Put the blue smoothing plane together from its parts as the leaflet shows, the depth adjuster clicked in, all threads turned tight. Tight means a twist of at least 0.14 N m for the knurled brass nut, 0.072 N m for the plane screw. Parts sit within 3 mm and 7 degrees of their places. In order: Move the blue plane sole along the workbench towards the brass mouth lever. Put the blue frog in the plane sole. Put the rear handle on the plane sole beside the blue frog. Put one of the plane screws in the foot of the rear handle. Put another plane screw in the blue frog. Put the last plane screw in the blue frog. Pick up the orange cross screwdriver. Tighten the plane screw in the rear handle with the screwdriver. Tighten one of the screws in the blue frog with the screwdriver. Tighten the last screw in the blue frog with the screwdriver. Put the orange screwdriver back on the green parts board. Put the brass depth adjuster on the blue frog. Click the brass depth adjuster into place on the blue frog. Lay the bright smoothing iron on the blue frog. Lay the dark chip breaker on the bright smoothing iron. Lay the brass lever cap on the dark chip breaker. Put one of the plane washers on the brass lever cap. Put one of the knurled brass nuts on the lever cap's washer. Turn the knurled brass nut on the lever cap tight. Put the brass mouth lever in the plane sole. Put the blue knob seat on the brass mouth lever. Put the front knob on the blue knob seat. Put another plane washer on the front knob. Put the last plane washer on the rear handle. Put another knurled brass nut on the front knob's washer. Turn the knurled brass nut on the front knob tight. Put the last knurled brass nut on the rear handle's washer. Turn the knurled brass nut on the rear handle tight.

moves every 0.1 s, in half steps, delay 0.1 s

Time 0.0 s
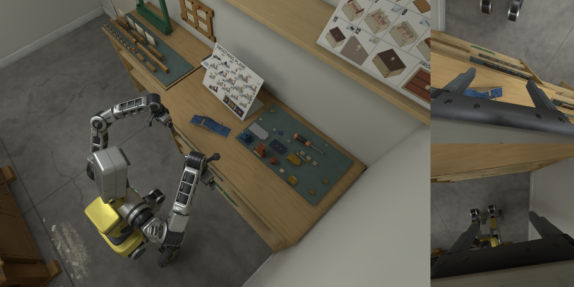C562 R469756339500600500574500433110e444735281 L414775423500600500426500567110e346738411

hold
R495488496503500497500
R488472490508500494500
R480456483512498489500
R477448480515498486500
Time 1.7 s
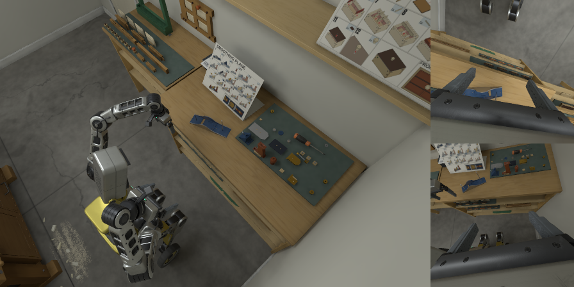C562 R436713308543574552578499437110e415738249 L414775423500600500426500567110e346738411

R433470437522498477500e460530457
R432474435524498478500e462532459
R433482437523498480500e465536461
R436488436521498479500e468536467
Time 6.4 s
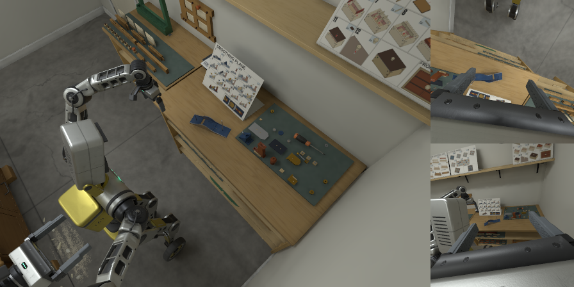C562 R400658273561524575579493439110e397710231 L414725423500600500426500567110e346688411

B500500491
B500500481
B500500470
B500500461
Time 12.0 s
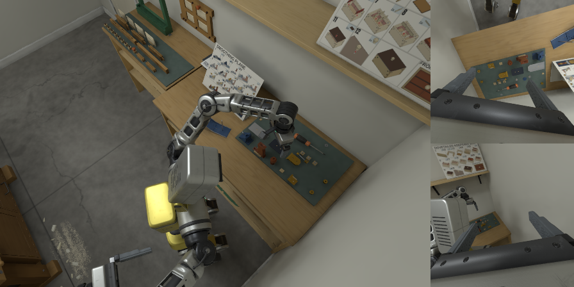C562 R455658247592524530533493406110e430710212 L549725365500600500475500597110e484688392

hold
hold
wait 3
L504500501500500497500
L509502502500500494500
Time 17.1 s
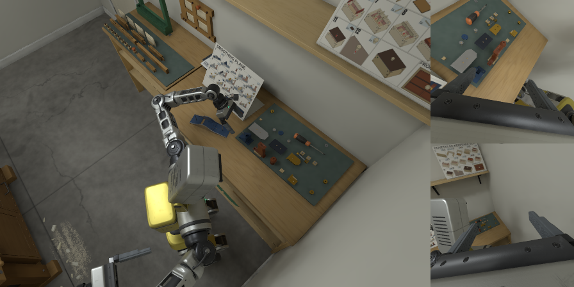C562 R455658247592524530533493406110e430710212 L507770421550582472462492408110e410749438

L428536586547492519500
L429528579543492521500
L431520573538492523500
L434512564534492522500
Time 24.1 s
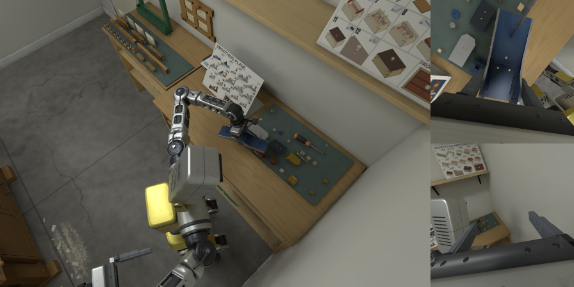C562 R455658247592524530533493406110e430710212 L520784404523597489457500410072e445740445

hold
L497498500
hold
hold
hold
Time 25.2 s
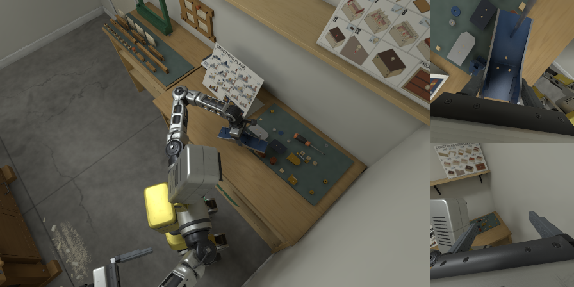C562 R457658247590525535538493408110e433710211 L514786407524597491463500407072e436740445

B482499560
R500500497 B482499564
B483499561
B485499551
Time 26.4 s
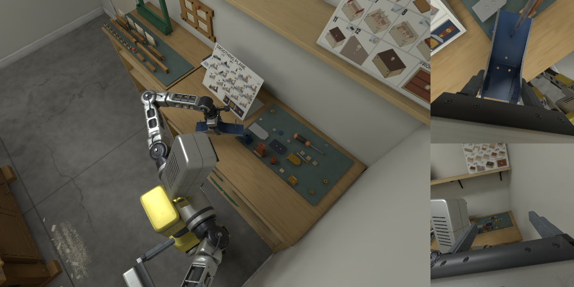C562 R476658256579525557560493420110e461710215 L490786426525597497488500401072e405740441

B500500493
B497500484
B499500474
B500500464
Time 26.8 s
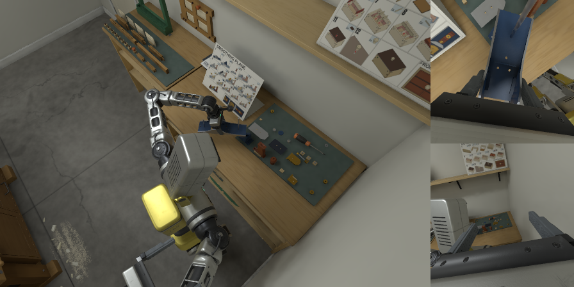C562 R472658254581524553556493418110e457710214 L494786423526597496483500401072e410740443

R498502499 L501494498 B500500455
L500494497500502500500 B500500447
B500500440
B500500433
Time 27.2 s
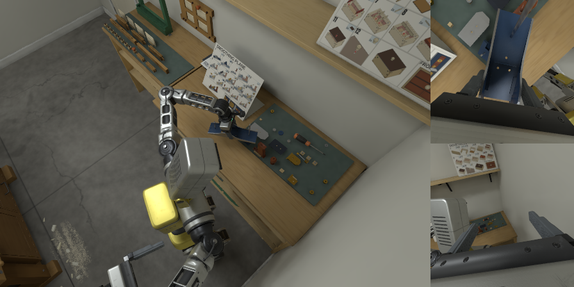C562 R462658250588524540543493410110e440710213 L510786414524597492467500406072e431740447

L500494500 B500500428
R497500497 B501500424
B501500422
B500500420
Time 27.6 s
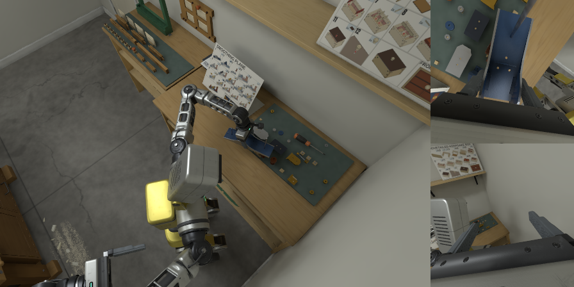C562 R446658248595524519521493402110e417710217 L531786396522597486447500415072e461740446

B500500420
R497500497 B500500421
B500500424
B500500428
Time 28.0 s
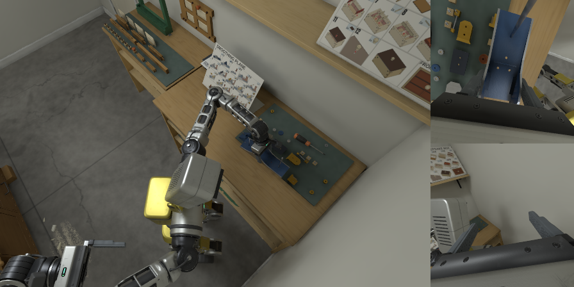C562 R430658249597524495497493400110e394710226 L547786373518597482428500431072e492740438

B500500433
B500500439
B500500446
B500500455
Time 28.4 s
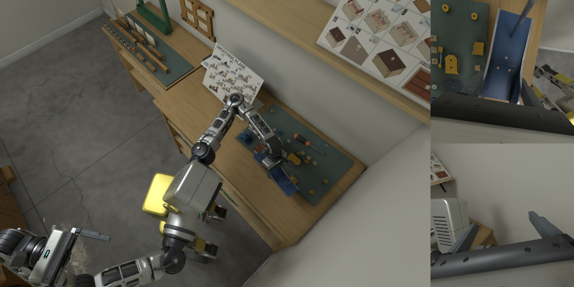C562 R418658253594524477478493403110e378710237 L556786352514597479416500445072e514740427

R500500500 B500500464
B500500473
L499494502 B500500482
R498500499 L497494503
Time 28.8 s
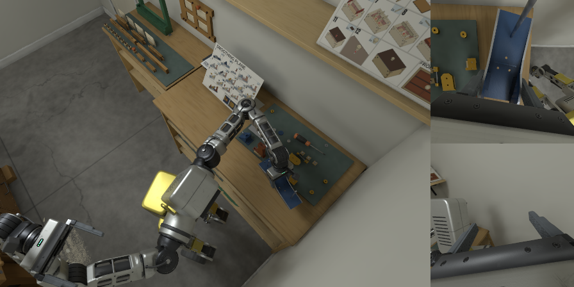C562 R412658256592524469470493405110e372710243 L559786343512597477412500453072e523740421

hold
hold
hold
hold
L498510496
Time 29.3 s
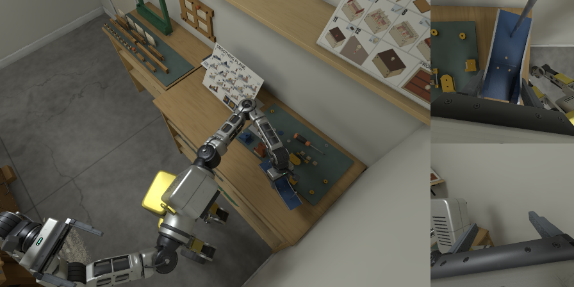C562 R412658256592524469470493405110e372710243 L559786343512597477412500453072e523740421

L498534493
L498568487500502500500
L497594482500504500500
L497606479500504500500
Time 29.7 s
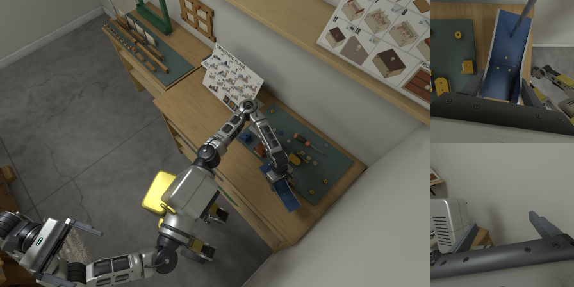C562 R412658256592524469470493405110e372710243 L559798341512597477411500454072e525743419

L497602479500504500500
L497580485
L498556490e517508483
L498532496
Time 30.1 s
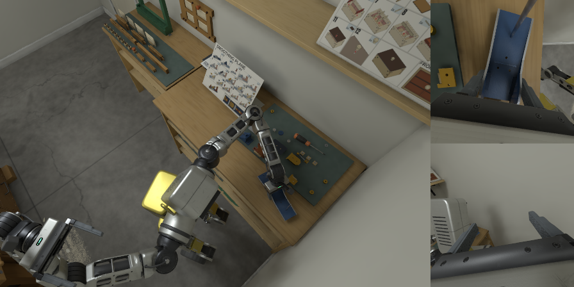C562 R412658256592524469470493405110e372710243 L559819337512597477410500456072e530748415

L500516500
L499510502
L500508500
L498504499
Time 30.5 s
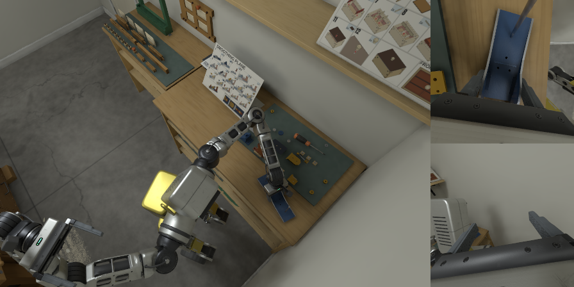C562 R412658256592524469470493405110e372710243 L558824336512597477410500456072e531749414

L500500500
hold
L499496502
hold
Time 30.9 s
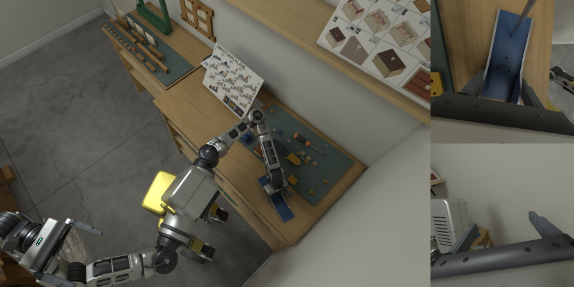C562 R412658256592524469470493405110e372710243 L559825336511597477410500456072e531749414

hold
L500502500500500500518
hold
hold
L499502502
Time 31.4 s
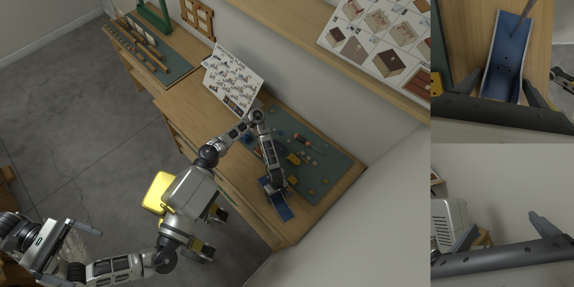C562 R412658256592524469470493405110e372710243 L559825336511597477410500456090e531749414

hold
hold
L500492500
L500478500
L500452500
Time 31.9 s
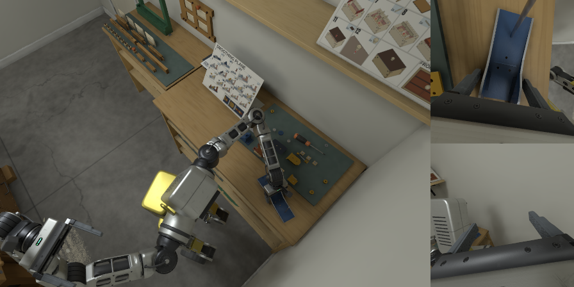C562 R412658256592524469470493405110e372710243 L559824336511597477410500456090e530748414

L500424500
L499400502
L499386502
L494394516502500501500
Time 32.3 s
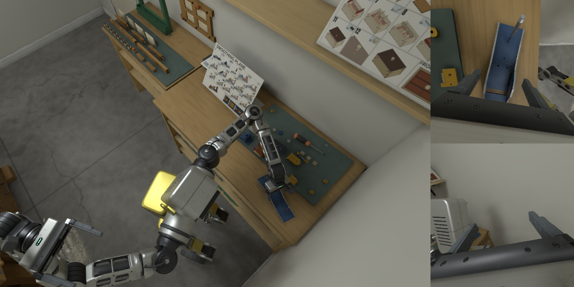C562 R412658256592524469470493405110e372710243 L558806336512597477410500456090e528744417

L486416538503498503500
L475446566505494504500
L467474593506492505500
L462492610508490507500
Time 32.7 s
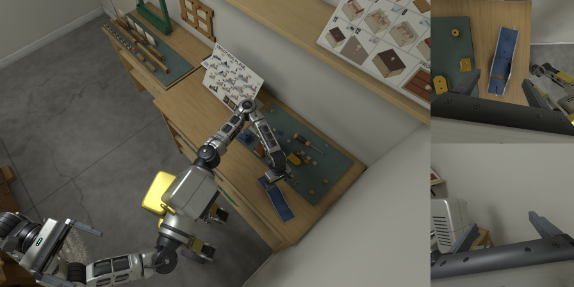C562 R412658256592524469470493405110e372710243 L554790347511597479412500453090e516743426

L459500618509488508500
L457502619509488508500
L456502621509488508500e389536533
L456502621509488508500e394540522
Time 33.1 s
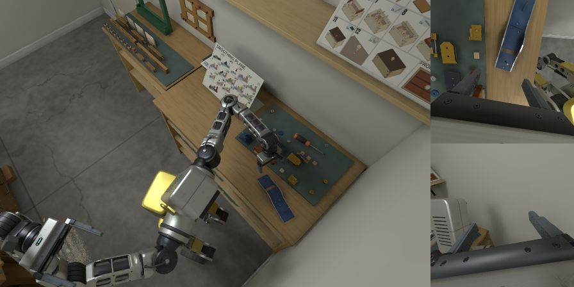C562 R412658256592524469470493405110e372710243 L546790372507599485416498446090e493750436

L456502621510490506500e396534513
L456504621510490506500e401514504
L456504621510488506500e399482500
L459504621510488506500e409458495
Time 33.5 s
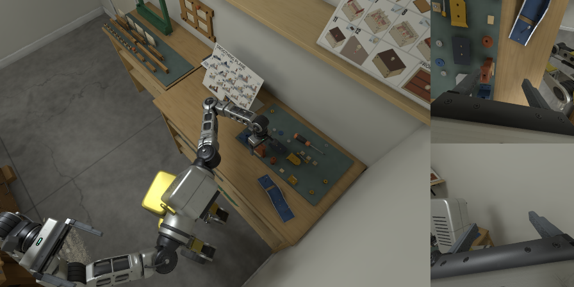C562 R412658256592524469470493405110e372709243 L536790398504600492421498439090e470753437

L460504616510488506500e423466491
L464514599509490505500
L473532574507494504500
L485550545506496502500
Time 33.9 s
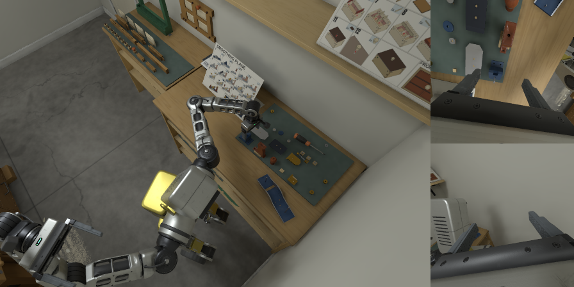C562 R412658256592524469470493405110e372710243 L528792421500600498426499433090e456748435

L494562519
L498558506e494512498
L499542502
L500522500
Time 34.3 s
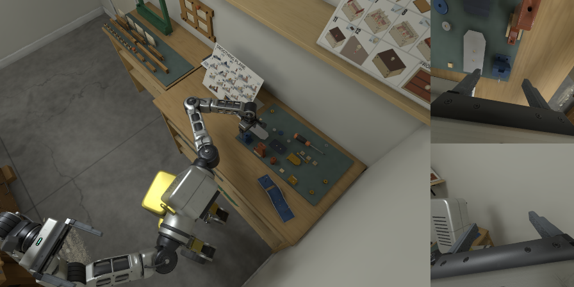C562 R412658256592524469470493405110e372710243 L526804425500600500426500432090e455749434

L500508500
hold
hold
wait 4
L500508500500500500478
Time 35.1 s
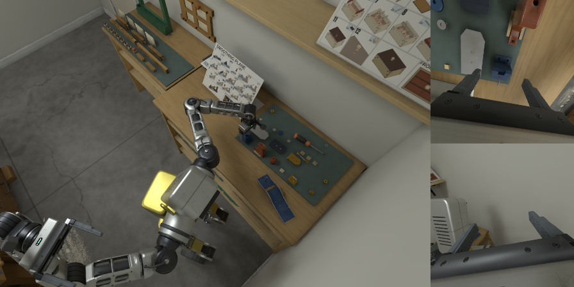C562 R412658256592524469470493405110e372710243 L526806425500600500427500432090e455749434

L501520498
L503534500
L502542501
L500536500
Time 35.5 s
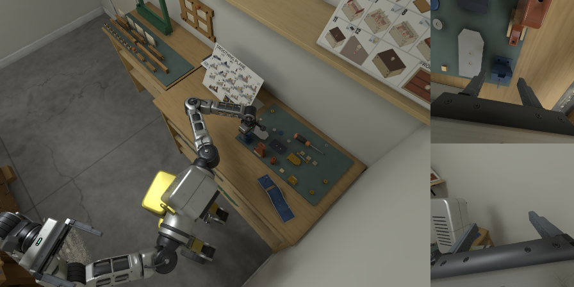C562 R412658256592524469470493405110e372710243 L527812425500600500427500432068e456749435

L500524500
L501512498
hold
L500500500
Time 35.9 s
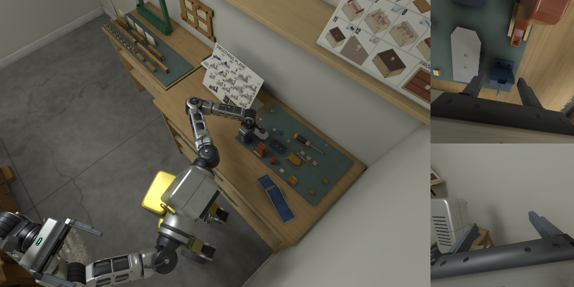C562 R412658256592524469470493405110e372710243 L527816425500600500427500432068e456749435

hold
L500500500500500500471
Le500506500
hold
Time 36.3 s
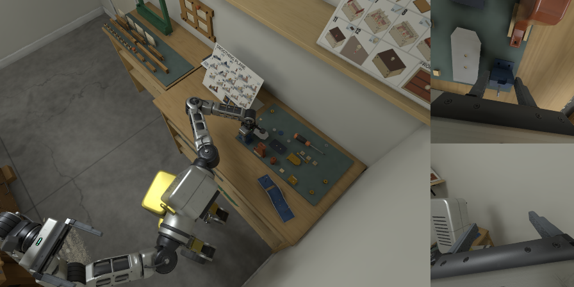C562 R412658256592524469470493405110e372710243 L527816425500600500427500432048e456750435

hold
hold
hold
L500484500
L500462500
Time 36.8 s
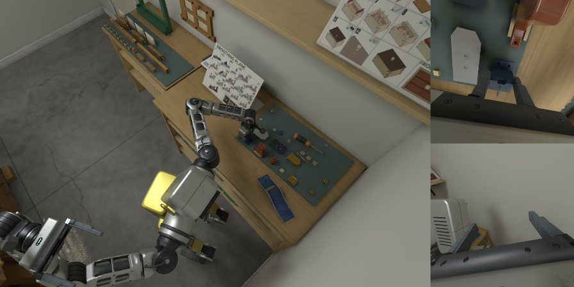C562 R412658256592524469470493405110e372710243 L527816425500600500427500432048e456750435

L500426500e493494499
L501392498e497492500
L502378494e507486504
Re498500499 L505382485e515462505
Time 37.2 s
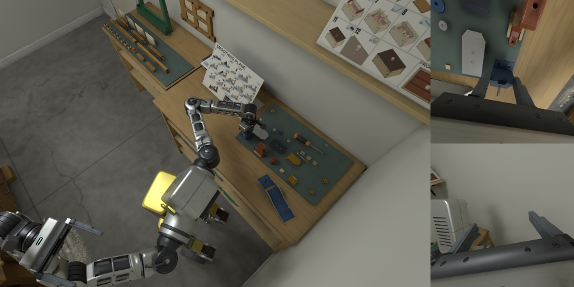C562 R412658256592524469470493405110e372710243 L527798425500600500427500432048e456748435

L514408459500504500500e527442505
L526438430500508500500e542438507
L536470401500510500500e563460510
L541488385500510500500e591486511
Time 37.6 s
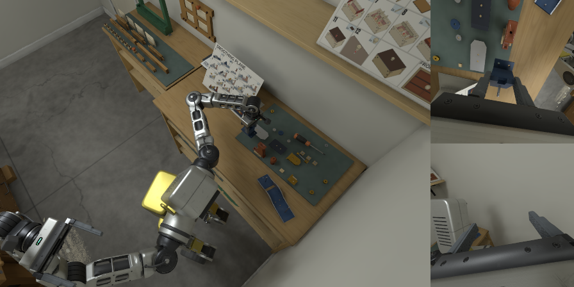C562 R412658256592524469470493405110e372710243 L531782414500600500424500435048e465737436

L544496376500512500500e615510507
L544496376500512500500
L544496376500512500500
L544496376500512500500
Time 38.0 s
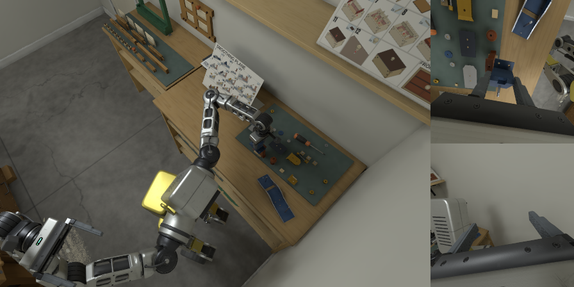C562 R412658256592524469470493405110e372710243 L540781387500600500419500442048e493740435

L545496375500510500500
L545496375500510500500
L544496376500512500500e630530411
L542498378500512497500e609518404
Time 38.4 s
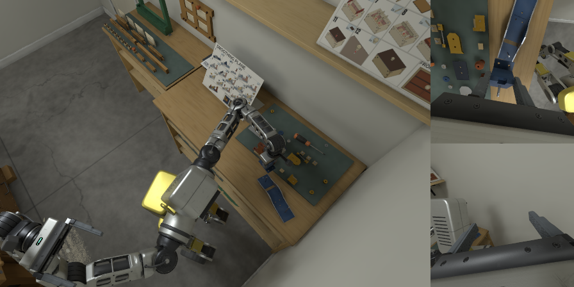C562 R412658256592524469470493405110e372710243 L550781360499600500414499449048e524749420

L536508391500510497500e583508413
L530524410500510500500e557502431
L520546443
L511566472
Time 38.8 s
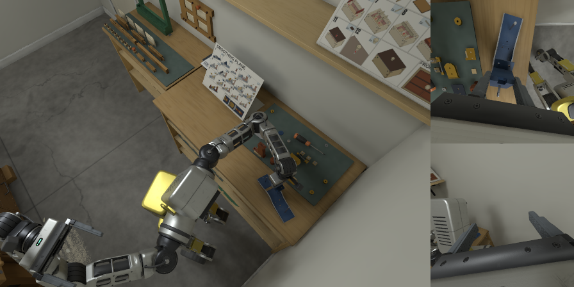C562 R412658256592524469470493405110e372710243 L558786338500600500411500455048e538751404

L504576493500502500500
L500572500
L499554502
L499532502
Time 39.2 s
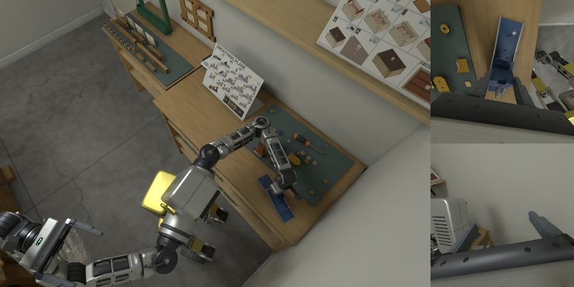C562 R412658256592524469470493405110e372710243 L559802336500600500410500456048e537756405

L500512503
hold
hold
hold
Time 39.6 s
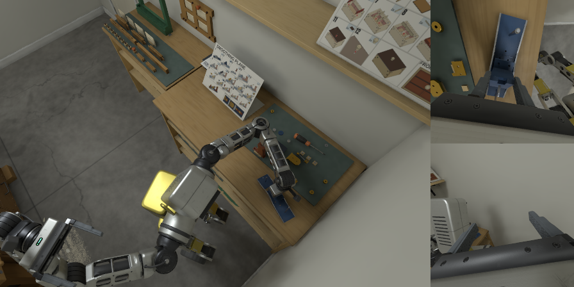C562 R412658256592524469470493405110e372710243 L559805336500600500410500456048e537757405

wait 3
L498504499
L498514499
L499528502
L499538502
L499538502500498500500
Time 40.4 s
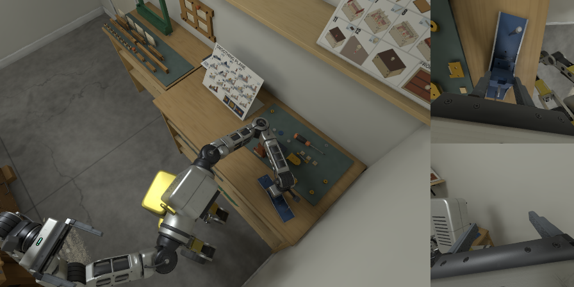C562 R412658256592524469470493405110e372710243 L559810336500600500410500456048e536759405

L499528502
L499516502
L500508500
hold
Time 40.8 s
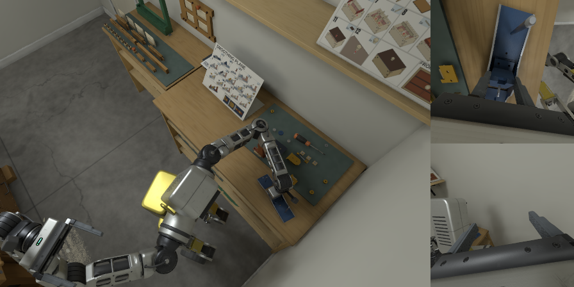C562 R412658256592524469470493405110e372710243 L558817337500600500411500455048e536761405

L498498499
L500496497
hold
hold
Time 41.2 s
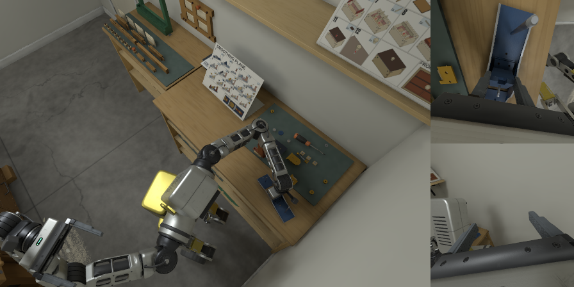C562 R412658256592524469470493405110e372710243 L558817336500600500410500455048e536761405

hold
L500500500500500500512
hold
hold
hold
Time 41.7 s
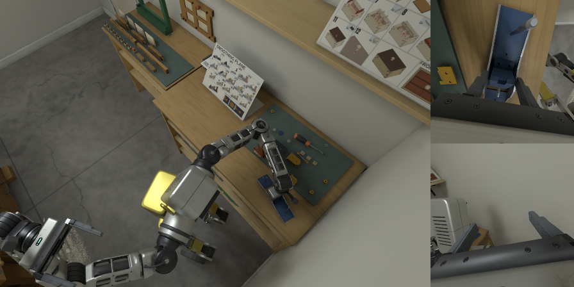C562 R412658256592524469470493405110e372710243 L559817336500600500410500455060e536761405

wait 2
L500494500
L500486500
L498474506
L497466516498498499500
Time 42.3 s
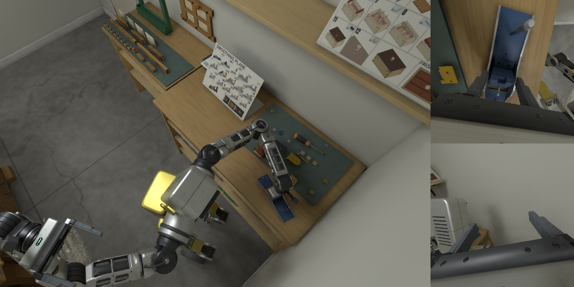C562 R412658256592524469470493405110e372710243 L558815336500600500410500456060e536760405

L494464537497494497500
L486468565495492496500
L481470589494490495500
L476468604494488495500
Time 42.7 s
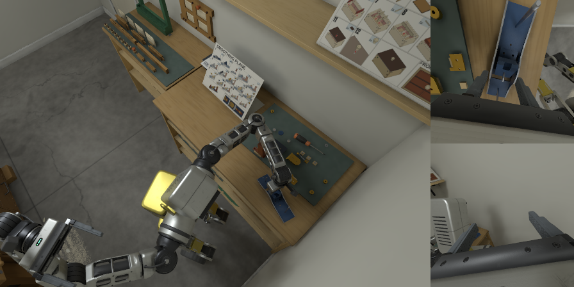C562 R412658256592524469470493405110e372710243 L556808347503600497413501451060e526754418

L477466609491486495500
L477466612491486495500
L477466612491486495500e369448556
L477466612491486495500
